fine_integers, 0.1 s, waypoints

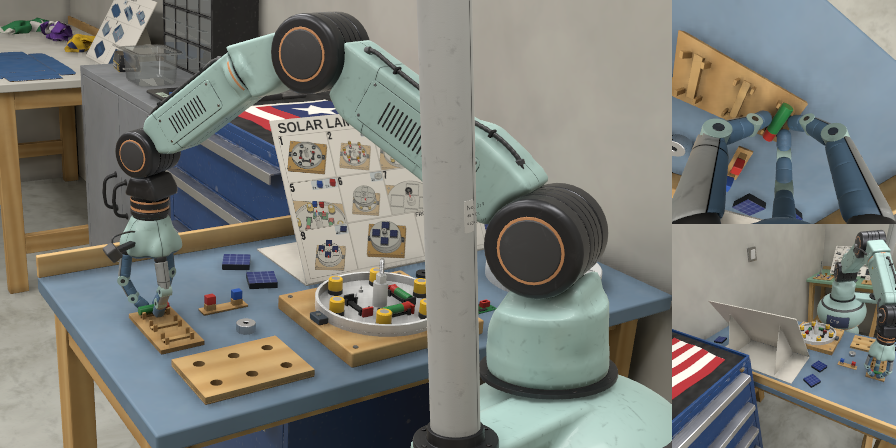R 555 217 25, 0 0 -100, 99 -11 0, 17, tips 0 -25 146, 11 7 147, -10 6 147. Base. Camera -664 842 655, 73 -60 -34, -62 -78 4
55510,21713,2478,-23398,-20897,19,1725,0,-2488,14648,1142,695,14682,-1006,581,14723,0,0,0

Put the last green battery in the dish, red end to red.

55527,21679,2559,-23397,-20896,22,0,0,-2482,14640,378,229,14593,-406,281,14623,-6,-15,-8
